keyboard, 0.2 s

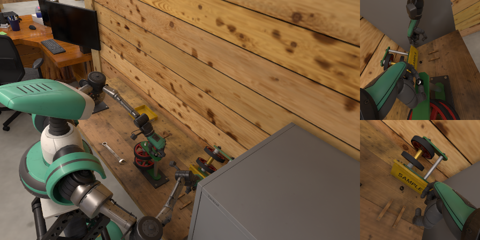R 149 1096 834, -3 100 0, 77 2 64, 17, tips 17 25 107, 17 69 108, 6 44 74, -10 40 66, -21 39 60. L -50 1044 1004, -1 100 1, -90 -1 43, 6, tips 18 -32 106, 18 -61 107, 7 -44 64, -10 -41 58, -21 -40 52. Base. Camera 1218, 5 62 79, 100 -7 0

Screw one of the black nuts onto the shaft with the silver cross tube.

L> d1 r1 s1 e16 x6 thumb -1 2 1 index 0 -1 1 middle 0 -1 -1 ring 1 0 -1
